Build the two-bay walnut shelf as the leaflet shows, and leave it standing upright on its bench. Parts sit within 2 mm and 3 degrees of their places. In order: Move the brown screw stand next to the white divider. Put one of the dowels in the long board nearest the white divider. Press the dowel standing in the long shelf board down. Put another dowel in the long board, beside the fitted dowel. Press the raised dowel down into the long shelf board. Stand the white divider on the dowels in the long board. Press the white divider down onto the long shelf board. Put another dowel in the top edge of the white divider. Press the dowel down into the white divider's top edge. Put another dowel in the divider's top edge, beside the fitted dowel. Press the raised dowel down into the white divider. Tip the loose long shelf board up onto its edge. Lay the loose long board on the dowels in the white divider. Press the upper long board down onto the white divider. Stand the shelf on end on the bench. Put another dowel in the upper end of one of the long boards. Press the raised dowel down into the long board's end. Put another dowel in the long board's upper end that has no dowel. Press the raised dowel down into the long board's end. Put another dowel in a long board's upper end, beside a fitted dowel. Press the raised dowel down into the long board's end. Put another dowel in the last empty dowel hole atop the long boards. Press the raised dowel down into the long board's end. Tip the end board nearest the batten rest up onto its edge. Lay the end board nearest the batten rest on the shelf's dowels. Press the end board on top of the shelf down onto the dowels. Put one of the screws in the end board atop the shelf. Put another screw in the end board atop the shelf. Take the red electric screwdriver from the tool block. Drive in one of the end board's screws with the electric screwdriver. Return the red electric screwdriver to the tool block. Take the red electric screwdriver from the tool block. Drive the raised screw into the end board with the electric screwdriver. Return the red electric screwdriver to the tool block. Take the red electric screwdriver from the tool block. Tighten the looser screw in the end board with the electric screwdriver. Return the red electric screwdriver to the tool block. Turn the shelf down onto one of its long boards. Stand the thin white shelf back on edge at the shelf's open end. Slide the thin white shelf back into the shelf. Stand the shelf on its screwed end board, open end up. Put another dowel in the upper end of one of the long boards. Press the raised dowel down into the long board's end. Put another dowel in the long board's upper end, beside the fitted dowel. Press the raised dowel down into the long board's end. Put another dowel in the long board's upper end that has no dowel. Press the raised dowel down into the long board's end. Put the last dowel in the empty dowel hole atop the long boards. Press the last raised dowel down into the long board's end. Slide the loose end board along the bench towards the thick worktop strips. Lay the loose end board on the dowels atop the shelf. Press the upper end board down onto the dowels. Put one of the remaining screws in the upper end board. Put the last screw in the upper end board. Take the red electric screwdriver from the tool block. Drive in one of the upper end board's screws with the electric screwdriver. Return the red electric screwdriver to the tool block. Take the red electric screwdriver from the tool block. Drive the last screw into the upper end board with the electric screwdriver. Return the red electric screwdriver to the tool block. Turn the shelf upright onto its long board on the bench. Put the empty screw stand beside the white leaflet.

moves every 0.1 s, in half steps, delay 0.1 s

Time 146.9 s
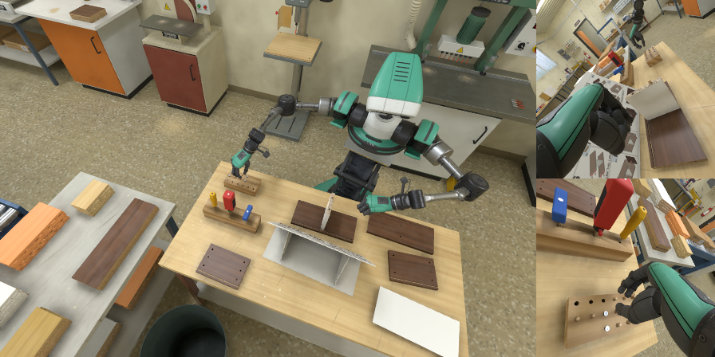C552 R475771462501600500418501442016t515531625i524562626m507562625r490540566l479539559e535733551 L612749399470595505594531484000t521456580i518452625m506456574r490459566l478461560e726728417

R490550503
R500534500
hold
hold
